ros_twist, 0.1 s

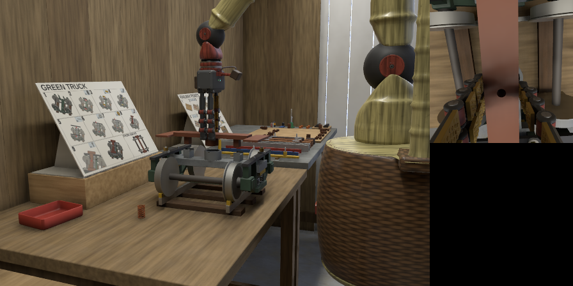R 510 4 206, -1 1 -100, -5 -100 -1, 43. Base. Camera 62 1103 364, 37 -92 -16, -93 -37 -1

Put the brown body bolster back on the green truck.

twist: {linear: {x: -0.001, y: -0.009, z: -0.010}, angular: {x: 0.00, y: 0.00, z: 0.00}}
gripper: {position: 0.034}
cmd_vel: {linear: {x: 0.000, y: 0.000}, angular: {z: 0.00}}
